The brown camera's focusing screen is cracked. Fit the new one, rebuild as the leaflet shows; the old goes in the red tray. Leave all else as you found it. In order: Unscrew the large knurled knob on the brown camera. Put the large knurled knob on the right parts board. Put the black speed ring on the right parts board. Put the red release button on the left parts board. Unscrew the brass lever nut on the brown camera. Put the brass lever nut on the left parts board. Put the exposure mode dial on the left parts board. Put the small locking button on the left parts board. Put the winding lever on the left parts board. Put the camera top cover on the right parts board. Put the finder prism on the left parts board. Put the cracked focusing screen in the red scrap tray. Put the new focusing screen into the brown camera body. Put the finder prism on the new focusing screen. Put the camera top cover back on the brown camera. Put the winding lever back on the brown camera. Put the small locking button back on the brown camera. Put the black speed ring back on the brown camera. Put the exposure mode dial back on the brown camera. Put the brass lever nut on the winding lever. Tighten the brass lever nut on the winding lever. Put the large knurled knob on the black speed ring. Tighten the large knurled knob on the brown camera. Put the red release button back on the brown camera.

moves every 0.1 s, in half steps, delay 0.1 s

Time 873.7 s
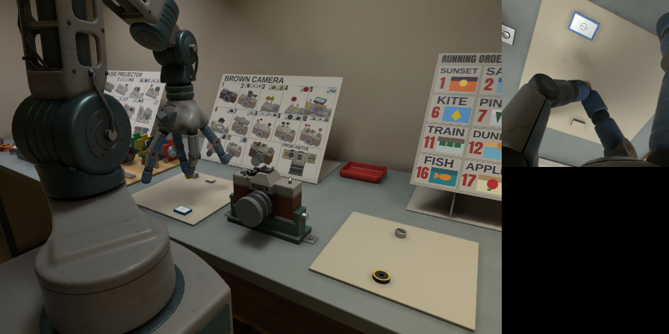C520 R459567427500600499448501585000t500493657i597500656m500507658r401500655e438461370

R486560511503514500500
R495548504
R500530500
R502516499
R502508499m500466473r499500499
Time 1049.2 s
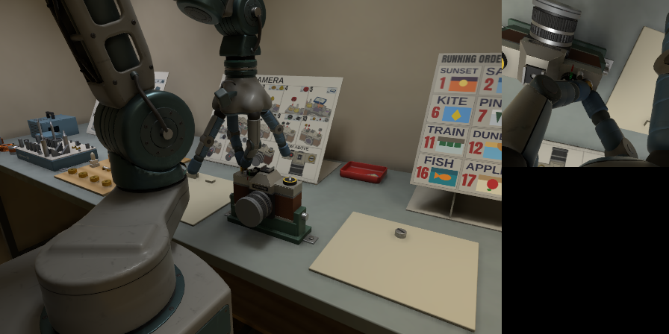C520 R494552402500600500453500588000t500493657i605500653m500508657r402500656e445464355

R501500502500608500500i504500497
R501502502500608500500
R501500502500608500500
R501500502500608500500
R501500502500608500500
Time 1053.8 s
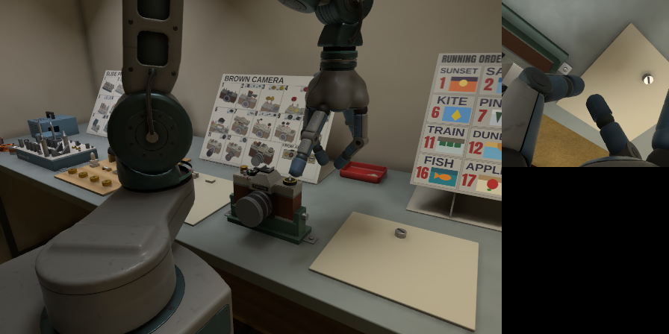C520 R537550390499600500583501445010t500485657i624500638m500515657r376500638e469461371

R590522475499388498500
R588530476500390497500
R582540478502402499500
R574552480500422500500
R559562484500450497500
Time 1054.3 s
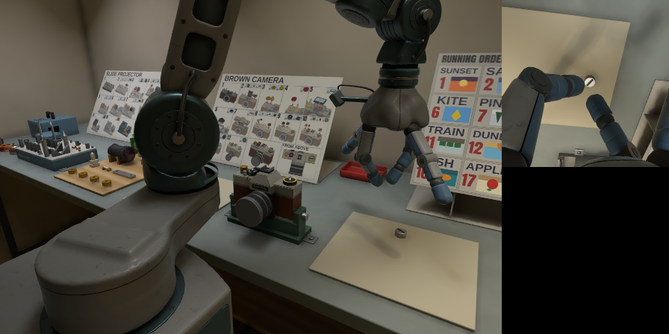C520 R559558384499600500593501536010t500485657i624500638m500515657r376500638e492465370

R540566489500478497500
R521556494e533522507
R509540498
R500520500
R499508498
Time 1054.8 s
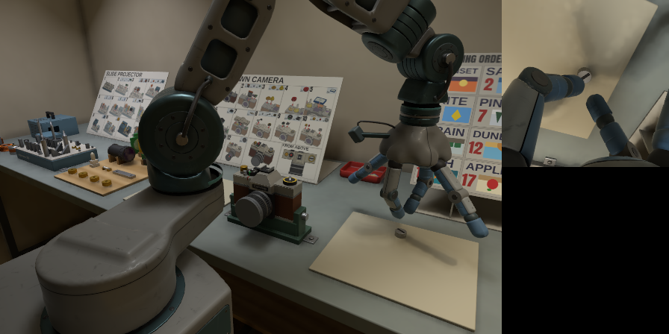C520 R567572382500600500587500550010t500485657i624500638m500515657r376500638e506470371

R500502500500500500500
hold
hold
R502514499
R502530499
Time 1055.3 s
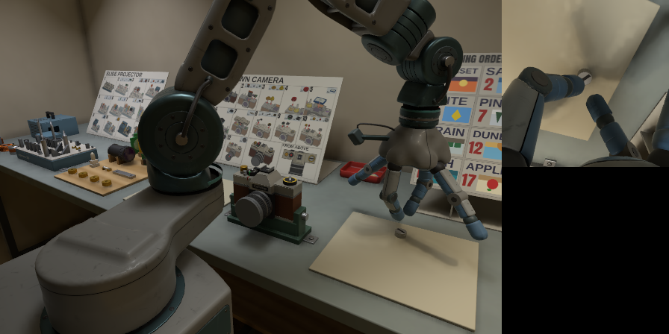C520 R567572382500600500587500550010t500485657i624500638m500515657r376500638e506470371

R500534500
R500528500
R500518500
R500510500
hold
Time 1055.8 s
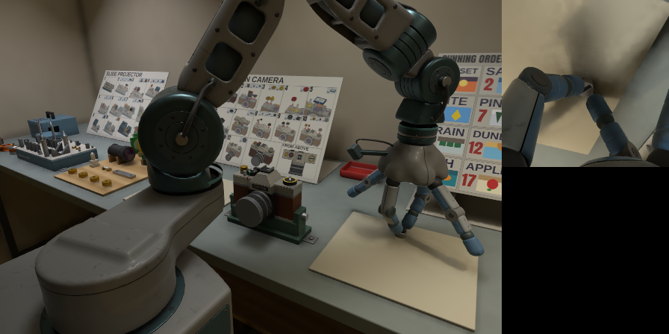C520 R567579382500600500587500550010t500485657i624500638m500515657r376500638e509472371

R500500500
Rt500504500m500495500
hold
Rt500504500m500495500
Rt500505500m500495500
Rm500494500
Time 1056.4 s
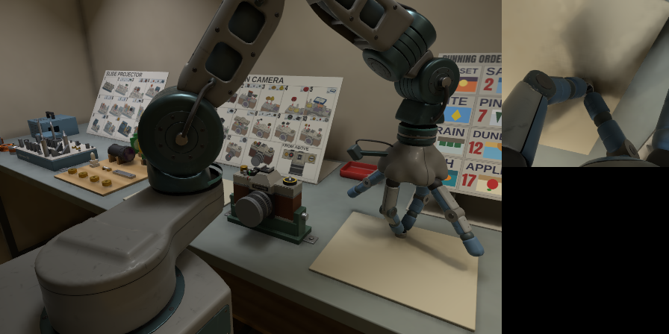C520 R567579382500600500587500550003t500489657i624500638m500511658r376500638e509472371

Rt500501500m500498499
Rt500505496i499500501m500492494r503500502
Rt500510493i495500504m500484489r506500505
Rt500513491i493500506m500479486r507500506
Ri493500506r507500505
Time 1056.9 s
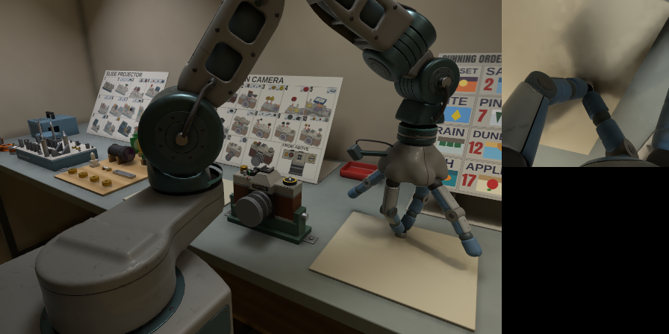C520 R567579382500600500587500550000t500490657i623500640m500509657r378500640e509472371

Rt500513492i493500505r507500505
Ri493500505r507500505
Ri493500505r507500505
Ri493500505r507500504
R500494500i493500505r507500504
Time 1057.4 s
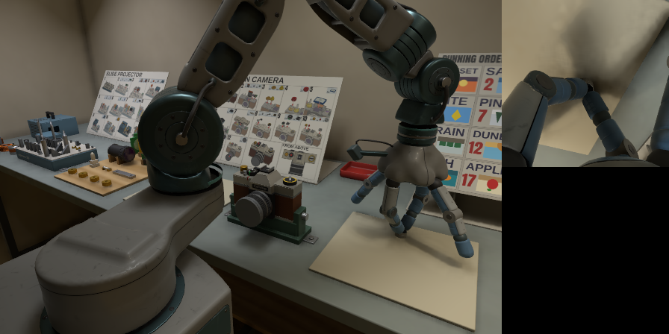C520 R567579382500600500587500550000t500490657i611500649m500509657r390500648e509472371

R500478500i493500504r507500504
R497456500i496500502
R490434500
R480422500500492500500i497500501r504500503
R467420503500478500500i496500502r504500502
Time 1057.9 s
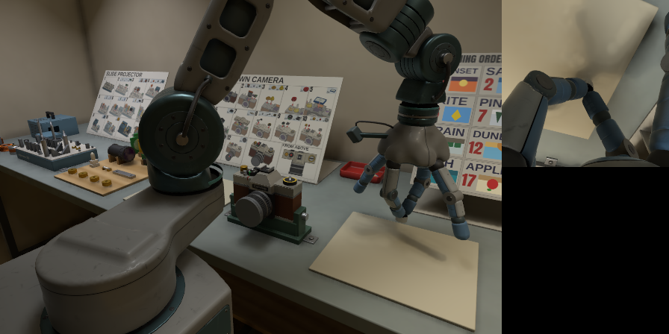C520 R566569382500600500586500550000t500490657i604500653m500509657r397500653e505470371

R457430503500452500500i496500502r505500503
R448442505498420501500i496500502
R444454506498400501500
R441462506498390501500
R437468507500388503500
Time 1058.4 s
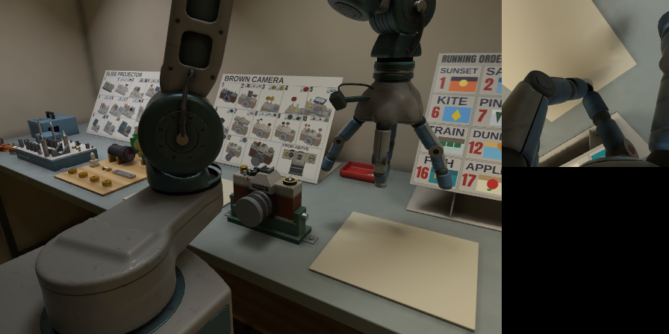C520 R553553383501600500541500591000t500490657i598500655m500509657r403500656e488463369

R437474507500388503500
R435480508498390501500e437494494
R434482506498390501500
R431482506498390501500
R434484506498388501500
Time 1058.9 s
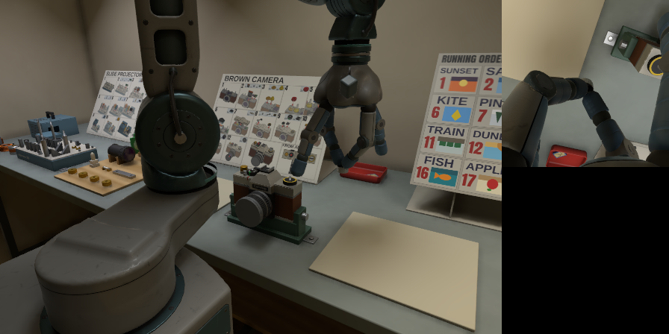C520 R538547385500600500452500588000t500490657i598500656m500509657r403500656e471461366

R432486508498388501500
R432488508500390500500
R435496505501402502500
R442508505500420503500
R457518503498448501500e471508489
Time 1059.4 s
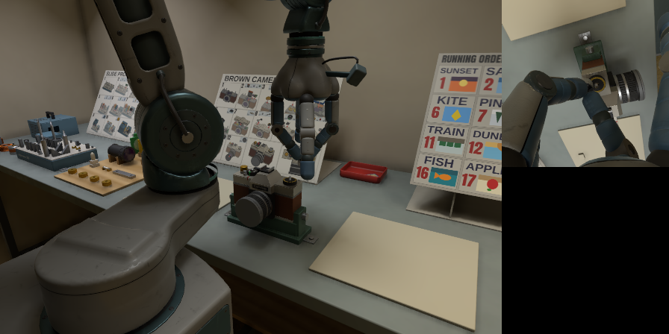C520 R519544387501600500400501502000t500490657i598500656m500509657r403500656e455463359

R478522502498474501500
R494518499
R503510500
hold
hold
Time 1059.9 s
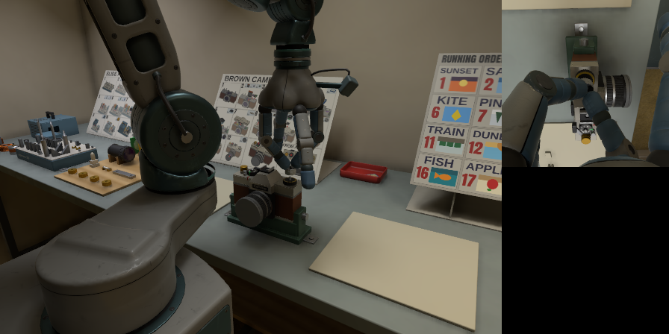C520 R515548387500600500401500484000t500490657i598500656m500509657r403500656e452464358

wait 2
R500502500
R502506499
R502508499
R502506499
R500504500
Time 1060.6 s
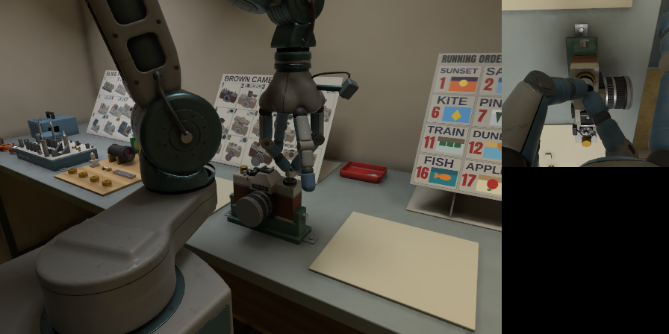C520 R515550387500600500401500484000t500490657i598500656m500509657r403500656e453464358

R500504500
R500504500
R500504500
R500504500
R500498500
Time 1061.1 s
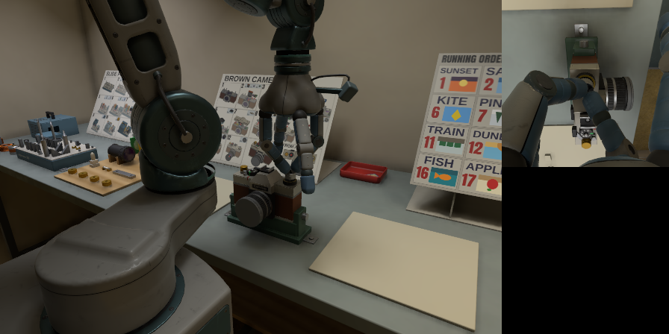C520 R515551387500600500401500484000t500490657i598500656m500509657r403500656e453464358

hold
hold
hold
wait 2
R501504502500548500500
R501506502502598499500
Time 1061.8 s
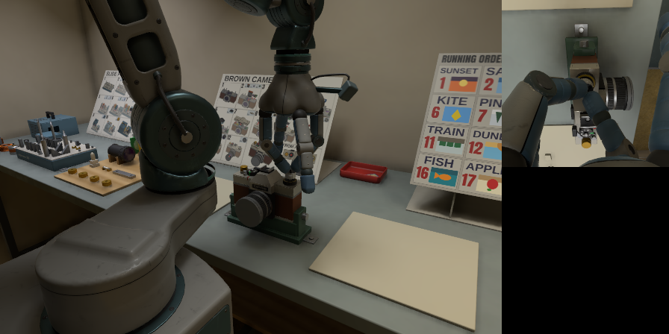C520 R515550387500600500401500484000t500490657i598500656m500509657r403500656e453464358

R501504502502622499500
R503502500500624500500
R503502500500624500500
R503502500499624498500
R503502500499622498500
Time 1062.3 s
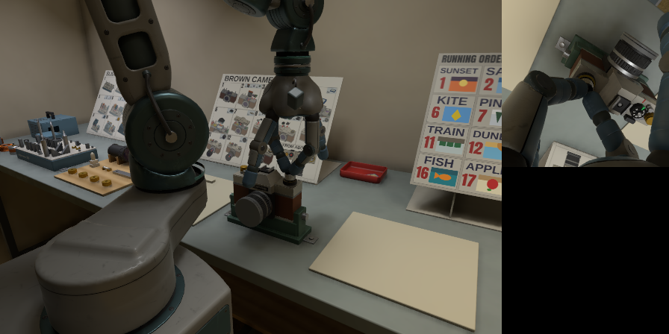C520 R515551387500600500434500575000t500490657i598500656m500509657r403500656e452463361

R503502500500622500500
R503502500500624500500
R502502499500624500500
R502502499500624500500
R502502499500624500500
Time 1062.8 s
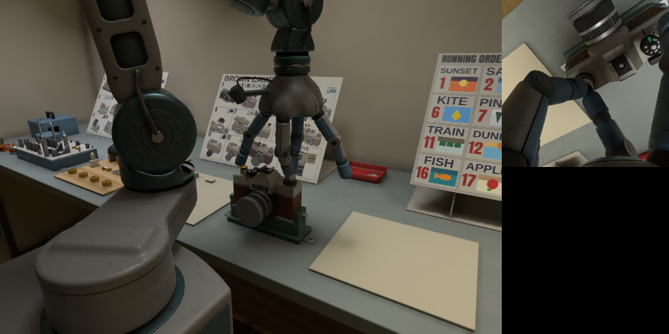C520 R515551388500600500549500587000t500490657i598500656m500509657r403500656e451462364

R502502499500624500500
R502502499500622500500
R502502499500622500500
R502502499500624500500
R500502500500624500500
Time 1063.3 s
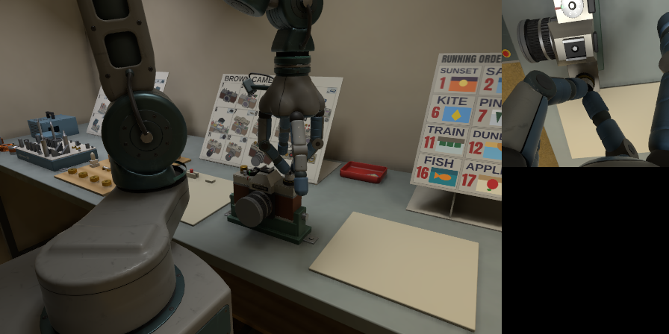C520 R515551388500600500600500494000t500490657i598500656m500509657r403500656e451461365

R500502500500624500500
R500502500500622500500
R500502500500622500500
R500502500500622500500
R500502500502624499500
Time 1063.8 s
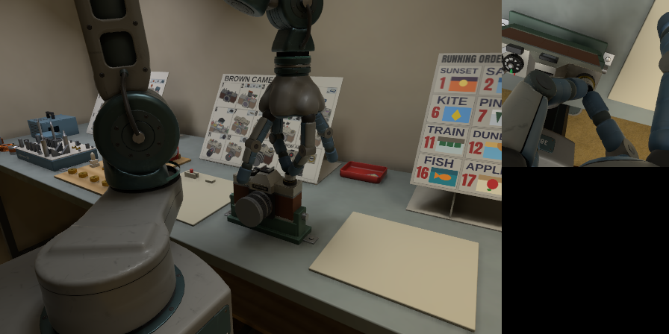C520 R515551387500600500538500407000t500490657i598500656m500509657r403500656e451461366

R500502500502624499500
R500502500500622500500
R501502502500622500500
R501502502500616500500
R501502502502574499500
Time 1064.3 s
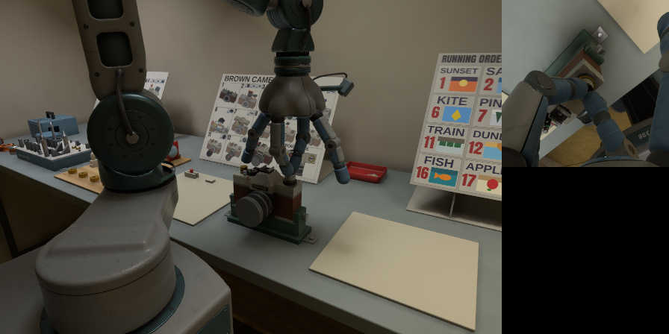C520 R515551387500600500433500426000t500490657i598500656m500509657r403500656e451461367

R501502502502528499500
hold
R501502502500498500500
hold
R500500500500500500500
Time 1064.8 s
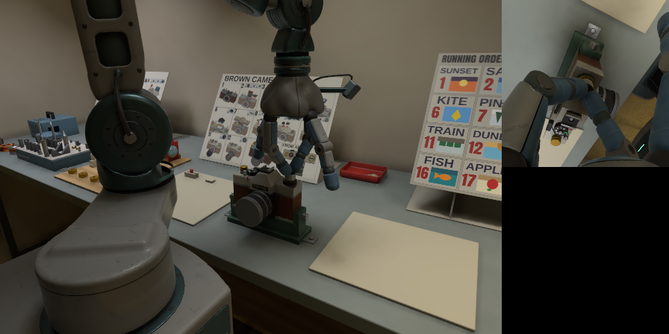C520 R515551387500600500418500443000t500490657i598500656m500509657r403500656e450461367

hold
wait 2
Rt500512493i501500500m500481488r499500499
Rt500507496i510500495m500489493r489500494
Rt500500499i517500490m500500498r479500487
Rt500496501i522500485m500505500
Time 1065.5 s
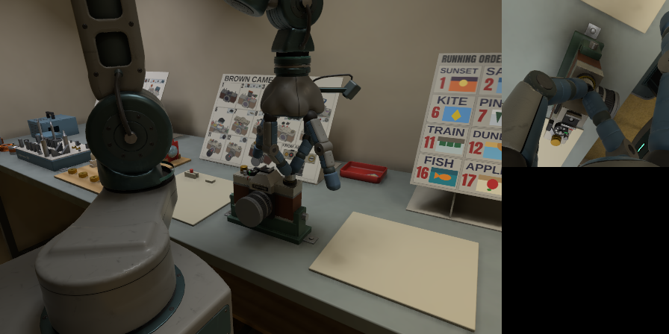C520 R515551387500600500418500443001t500490657i603500654m500509657r398500653e450461367

Rt500495501i518500486m500506500r486500490
Ri510500492m500506501r489500491
R500500500500480500500i505500495m500503501r493500494
R501498502500434500500
R501496502500396500500t500501500
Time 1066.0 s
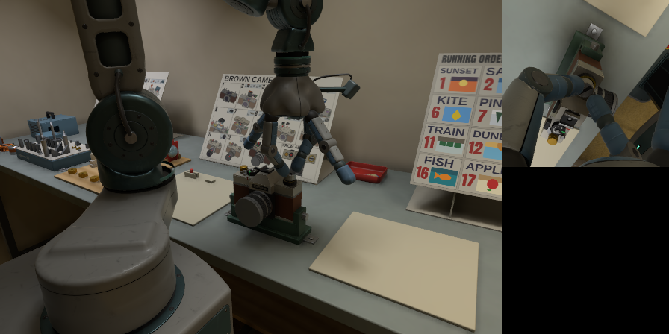C520 R515551387500600500421500439011t500485657i623500640m500515657r378500640e450461367

R502496499500380500500m500499500
R500498500500376500500
R500500500500376500500
R500500500500378500500
R500500500500378500500
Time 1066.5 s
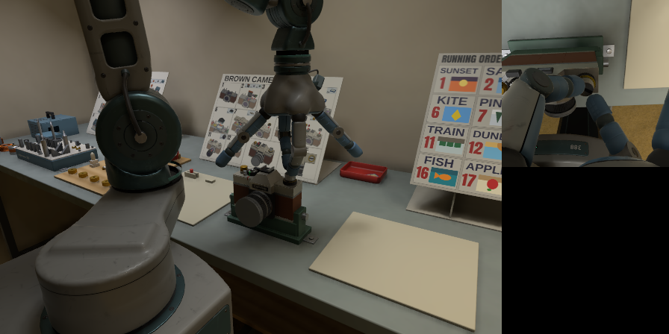C520 R515550387500600500524500403010t500486657i624500638m500515657r376500638e450461366

R500500500500378500500
R502500499500378500500
R502500499500378500500
R500500500500378500500
R501500502500376500500e502500499
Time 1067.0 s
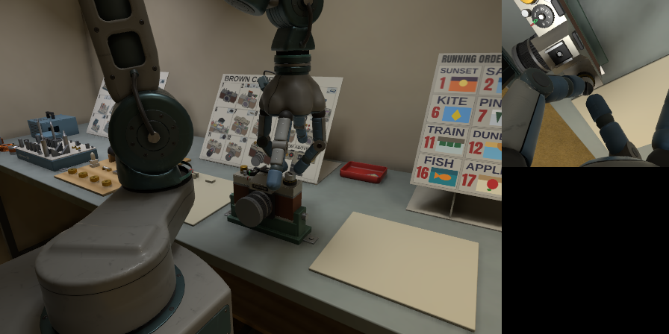C520 R515550387500600500598500479009t500486657i624500638m500515657r376500638e451462364

R500500500498376501500
R500500500497378500500
R500500500500378500500
R500500500500378500500
R500500500500378500500
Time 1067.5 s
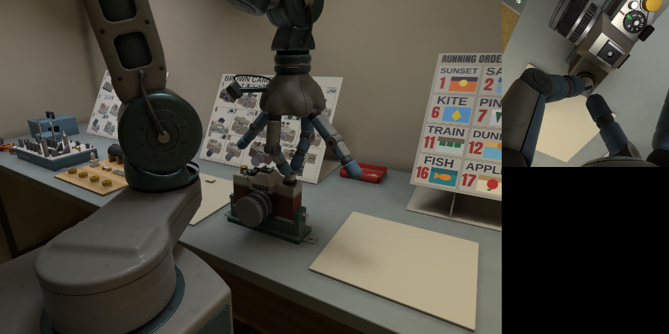C520 R515550387500600500561500579009t500486657i624500638m500515657r376500638e451462363

R500500500500378500500
R500502500500378500500
R500504500500378500500
R500504500500378500500e506502488
R500502500499396498500t500505500m500495500
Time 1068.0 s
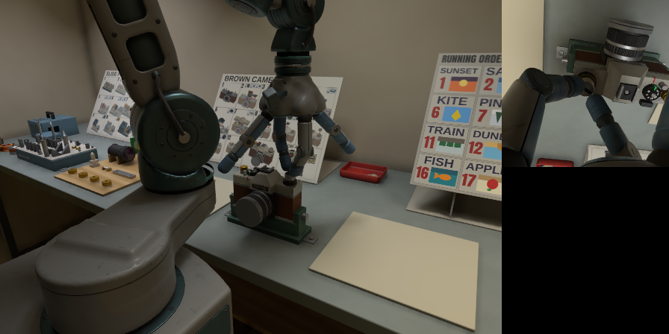C520 R515551388500600500456500590009t500486657i624500638m500515657r376500638e453463359

R500502500499442498500
R500500500500482500500t500505500m500495500
Rt500505500m500494500
Rt500502500m500497499
Rt500506496i499500501m500490494r503500502
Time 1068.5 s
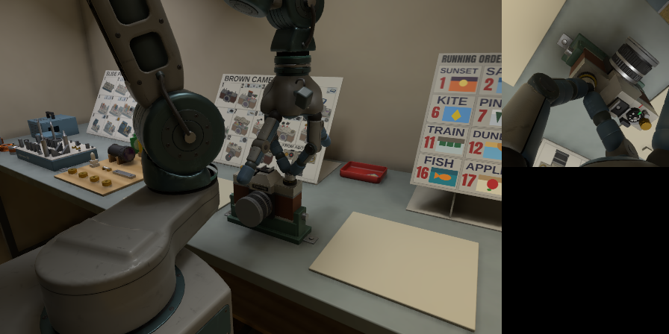C520 R515551388500600500426500567001t500490658i624500638m500510658r376500638e453464357

Rt500511493i495500504m500483489r507500506
Rt500514491i493500506m500479486
R500502500500520500500i493500506r507500505
R500502500500566500500i493500505r507500505
R500502500500606500500i493500505r507500505
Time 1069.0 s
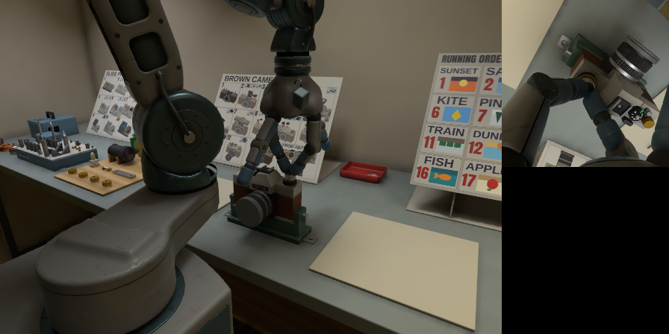C520 R515551388500600500433500575000t500491658i617500644m500510658r384500644e453464357

R500502500500622500500i493500505r507500505
R500502500500626500500i493500505r507500505
R500502500500626500500i493500505r507500504
R500502500500626500500i493500504r507500504
R500502500501626502500i496500502r508500504
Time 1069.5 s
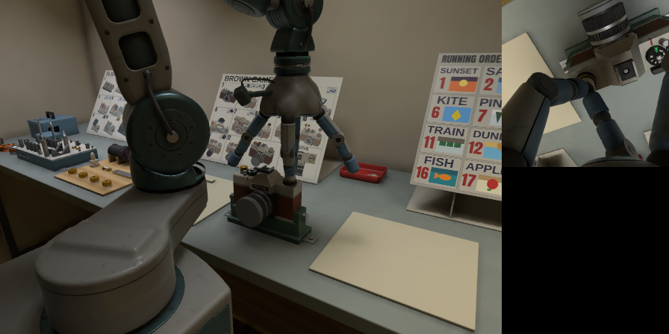C520 R515551387501600500535500594000t500490658i607500651m500510658r394500651e452463361

R500502500501624502500
R501502502500624500500i497500502r506500503
R501502502500624500500i496500502
R501502502500626500500
R501502502502626499500
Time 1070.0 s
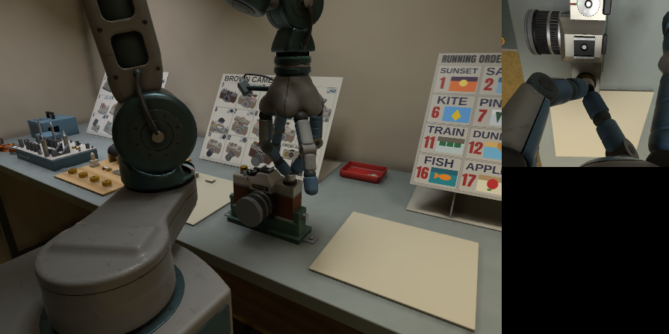C520 R515551387500600500600500509000t500490658i601500654m500510658r402500655e451462364

R501502502502624499500
R501502502502624499500i498500501
R501502502500624500500
R501502502500624500500
R503502500500624500500
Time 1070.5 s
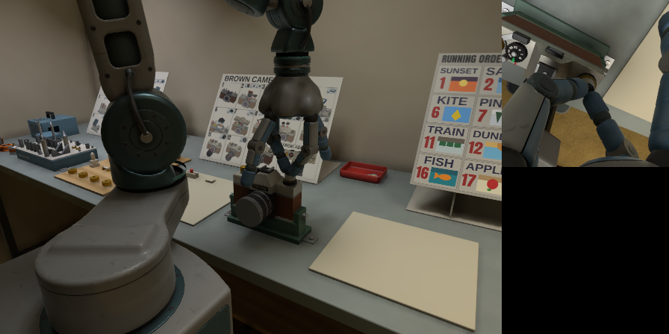C520 R515551387500600500552500415000t500490658i599500656m500510658r403500656e451461365

R503502500500626500500
R503502500500626497500
R503502500500624497500
R503502500500624500500
R503502500500606500500
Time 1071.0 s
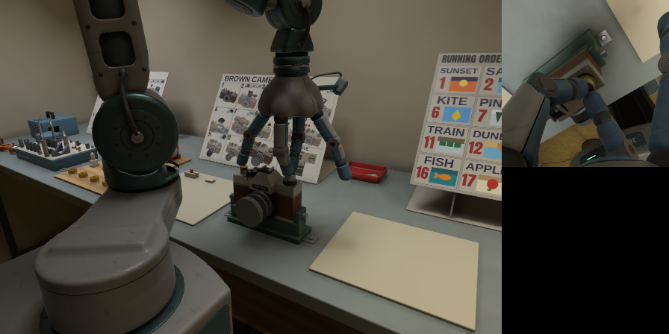C520 R515551388500600500446500416000t500491658i598500656m500510658r403500656e451461366

R502502499500560500500
hold
R502502499500504500500
hold
hold
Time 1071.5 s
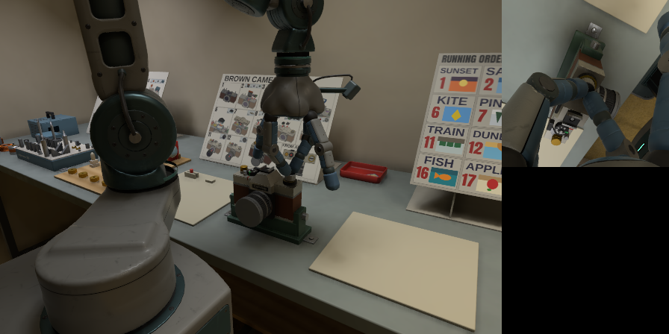C520 R515551388499600500418500442000t500491657i598500656m500510658r403500656e451461367

Ri499500500
Rt500511493i504500498m500483489r495500498
Rt500503497i515500492m500494495r486500492
Rt500496499i519500488m500503499r478500486
Rt500495500i514500491m500505500
Rt500494501i509500493m500505501r487500490
R502500499500496500500t500497501i507500494r492500493
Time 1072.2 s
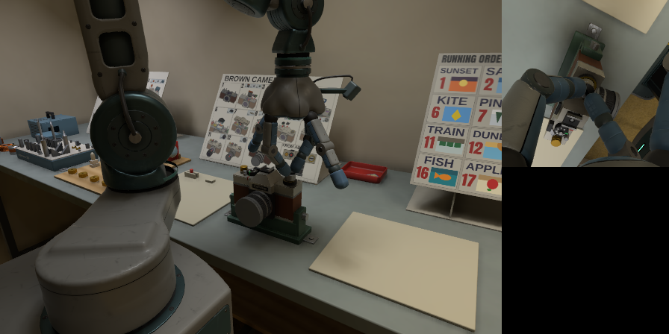C520 R515551387500600500418500442006t500487657i615500646m500513657r383500644e451461367

R500498500500460500500i508500493m500501501
R500496500500412500500t500501500
R500496500500384500500
R500496500500378500500
R500498500500378500500
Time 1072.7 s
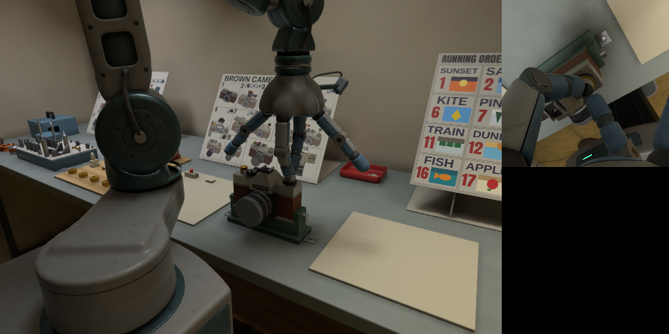C520 R515551387500600500469500405010t500486657i623500639m500515658r377500638e451461366

R500500500500376500500
R500500500500376500500e500500503
R502500499500378500500
R500500500500378500500
R502500499500378500500
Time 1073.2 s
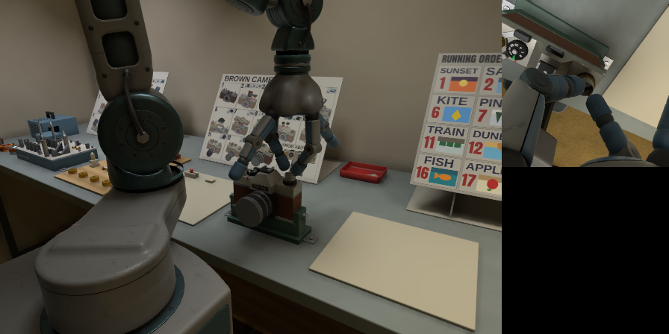C520 R515550387500600500572500430010t500486657i624500638m500515658r376500638e451461366

R500500500500378500500
R498500501500378500500
R500500500500378500500
R502500499500378500500
R500500500498376501500
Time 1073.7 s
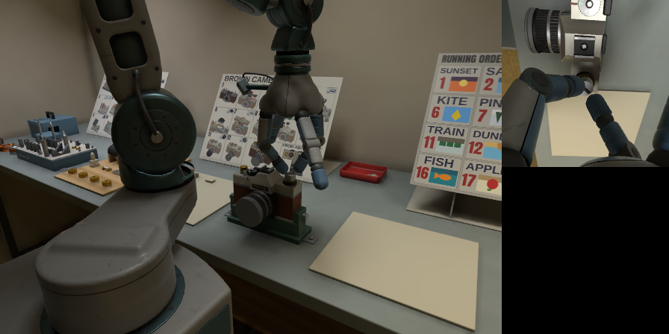C520 R515550387500600501594500534010t500486657i624500638m500515658r376500638e451462364

R500500500497376500500
R500500500500378500500
R500500500500378500500e502502493
R500502500500378500500
R500504500500378500500
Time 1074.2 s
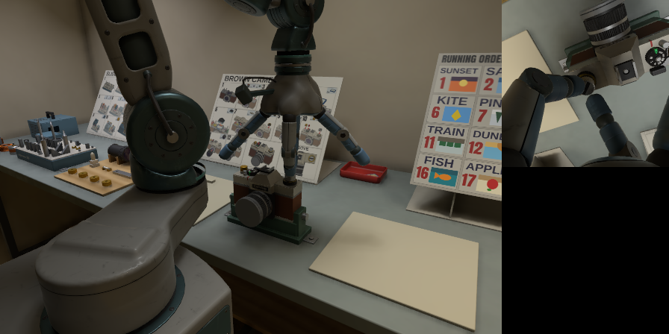C520 R515551387500600500521500598010t500486657i624500638m500515658r376500638e452463361

R500504500500378500500
R500502500500380500500t500503501m500496500
R500502500499418498500t500504501m500494500
R500502500499466498500t500505500
R500502500500494500500t500506499m500494499
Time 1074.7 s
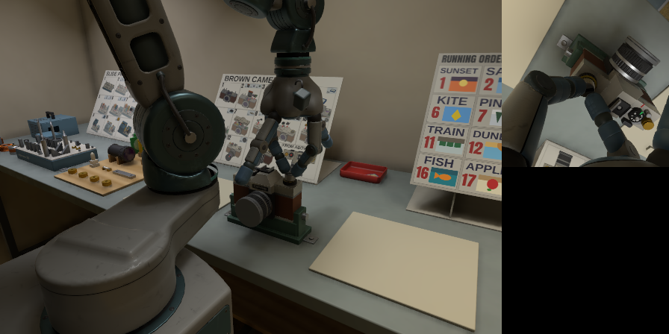C520 R515551387500600500427500568005t500488658i624500638m500512659r376500638e453464357

Rt500506497m500492496
Rt500510495i495500504m500484491r502500502
R500504500500506500500t500514491i493500506m500478486r505500504
R500502500500542500500t500515491r507500505
R500502500500588500500i493500505r507500505
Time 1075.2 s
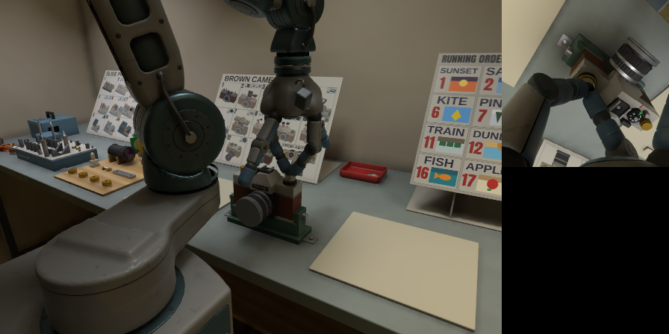C520 R515551388500600500429500570000t500491658i619500642m500510658r379500640e453464357

R500502500500618500500i493500505r507500505
R500502500500626500500i493500505
R500502500498626501500i493500505r505500504
R500502500500626500500i493500505r505500503
R500504500500626500500i493500504r505500503
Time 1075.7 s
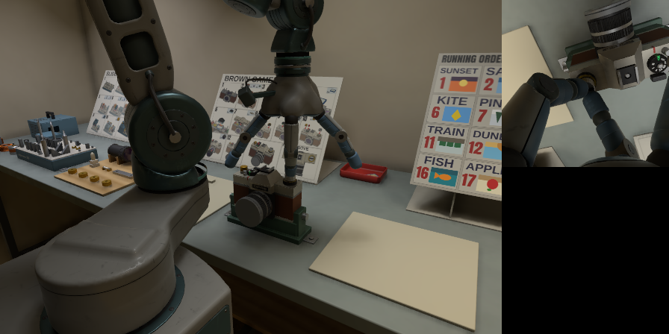C520 R515551387500600500524500597000t500491658i609500649m500510658r388500647e452463361

R500504500500624500500i493500504m500478486r505500503
R501502502501624502500
R501502502500626500500i494500503r503500502
R501502502500626500500r503500502
R501502502502624499500
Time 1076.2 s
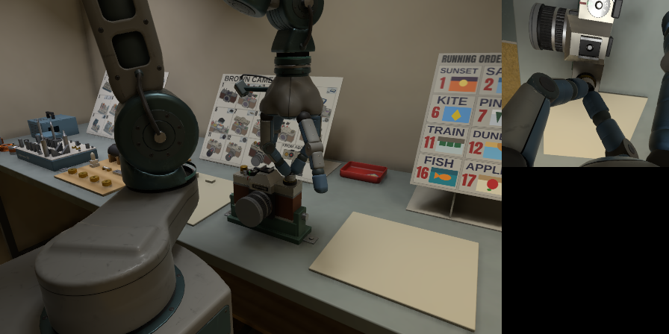C520 R515551387500600499598500520000t500491658i601500654m500510658r394500650e451462364

R501502502502624499500i497500501r503500502
R501502502500626500500
R503502500500626500500r503500502
R503502500502624499500r503500502
R503502500502624499500r504500502
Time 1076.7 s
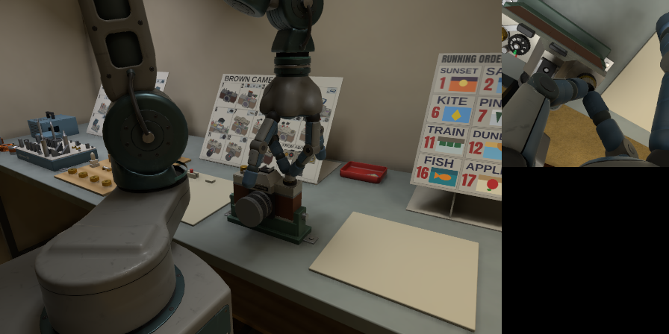C520 R515551387499600499569500428000t500491658i597500656m500510658r397500652e451461365

R503502500500626500500r504500502
R503502500500626500500r504500502
R503502500499626498500
R503502500500624497500
R502502499502622499500
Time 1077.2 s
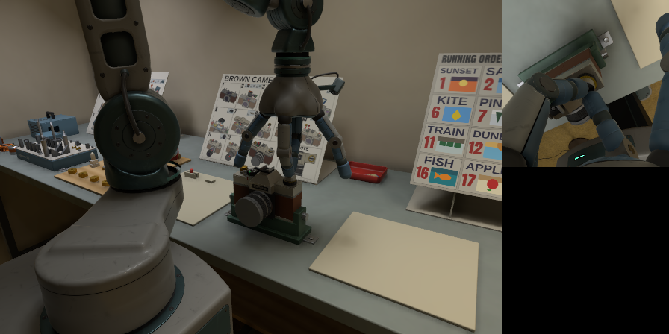C520 R515551388499600500466500406000t500491658i597500656m500510658r402500655e451461366

R502502499500586500500
hold
R502502499499508498500
hold
hold
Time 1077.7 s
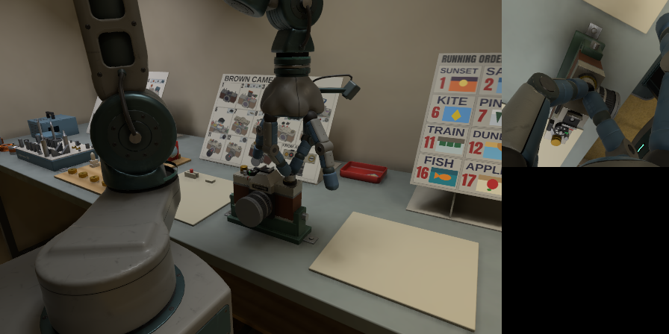C520 R515551388500600500418500442000t500491658i597500656m500510658r403500655e451461367

R500500500
R500500500500500500500
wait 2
Rt500514491i501500500
R502502499t500509494i509500496m500485490r492500496
Rt500501498i515500492m500497497r482500490
R503502498t500496500i517500490m500504500r479500487
Rt500495500i514500490m500505500r483500488
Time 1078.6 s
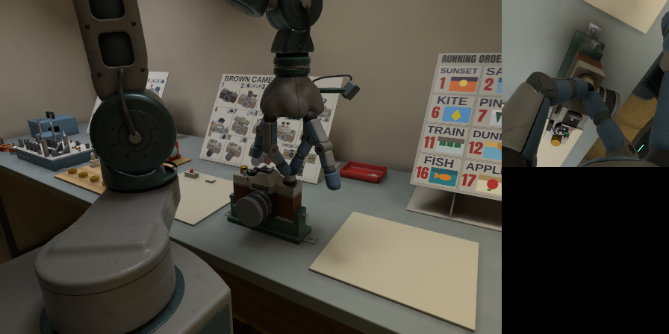C520 R515551388500600500418500442000t500490657i604500653m500510657r396500652e451461367

Rt500494501i513500490m500506501r488500490
Rt500497501i510500491m500506501
Ri507500494
R500500500500490500500t500501500m500501500
R500498500500448500500m500499500
